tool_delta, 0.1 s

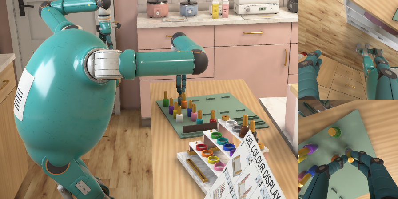R 115 672 1946, 1 100 6, 23 -6 97, 5, tips 0 -9 146, 12 13 146, -12 12 147. L -229 532 2169, 0 100 0, 42 0 -91, 126, tips 0 75 145, 12 -74 147, -12 -74 147. Base. Camera 750, -1 34 94, 100 4 0

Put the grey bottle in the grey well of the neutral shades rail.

R500501487500500500495t500507497i500496498m500493498 B500500500
